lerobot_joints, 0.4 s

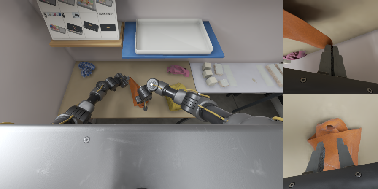R joints 36 3 -67 66 -61 -57 102, 441 -8 815, 13 5 -99, -34 94 0, 25. L joints 23 10 -28 59 -22 -19 -10, 640 115 852, 64 -45 -62, 73 59 33, 2. Torso joints 942. Base. Head 0 64. Camera 113 0 1616, 44 0 -90, 0 -100 0
{"right_j1.pos": 35.9, "right_j2.pos": 3.1, "right_j3.pos": -67.0, "right_j4.pos": 66.1, "right_j5.pos": -60.7, "right_j6.pos": -56.8, "right_j7.pos": 101.6, "right_grip.pos": 22, "left_j1.pos": 22.5, "left_j2.pos": 10.4, "left_j3.pos": -27.7, "left_j4.pos": 59.3, "left_j5.pos": -22.1, "left_j6.pos": -18.6, "left_j7.pos": -9.5, "left_grip.pos": 2, "t1.pos": 942.0, "forward.pos": 0.0, "left.pos": 0.0, "turn_left.pos": 0.0, "pan.pos": 0.1, "tilt.pos": 63.9}

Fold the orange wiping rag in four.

{"right_j1.pos": 34.6, "right_j2.pos": -1.5, "right_j3.pos": -65.8, "right_j4.pos": 68.5, "right_j5.pos": -66.1, "right_j6.pos": -63.7, "right_j7.pos": 111.5, "right_grip.pos": 35, "left_j1.pos": 22.5, "left_j2.pos": 10.4, "left_j3.pos": -27.7, "left_j4.pos": 59.2, "left_j5.pos": -22.1, "left_j6.pos": -18.5, "left_j7.pos": -9.5, "left_grip.pos": 0, "t1.pos": 942.5, "forward.pos": -0.1, "left.pos": 0.0, "turn_left.pos": 0.0, "pan.pos": 0.1, "tilt.pos": 63.9}
